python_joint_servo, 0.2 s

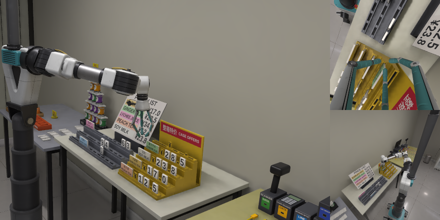R joints 65 76 -79 119 75 -78 60, 477 -401 192, 7 0 -100, 96 -27 6, 28, tips 0 -20 200, 18 10 200, -17 11 199. Torso joints 523. Base. Camera -898 -1525 774, 79 56 -24, 59 -80 6
arm.servo_j([1.126, 1.323, -1.381, 2.086, 1.304, -1.368, 1.049])
arm.gripper.move(0.028)
arm.move_thumb(0.000, -0.020, 0.200)
arm.move_index(0.018, 0.010, 0.200)
arm.move_middle(-0.017, 0.011, 0.199)
torso.move(0.523)
base.move(0.000, 0.000, 0.000)

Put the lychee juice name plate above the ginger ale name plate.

arm.servo_j([1.133, 1.195, -1.395, 2.136, 1.232, -1.415, 1.223])
arm.move_thumb(0.000, -0.021, 0.200)
arm.move_middle(-0.018, 0.011, 0.199)
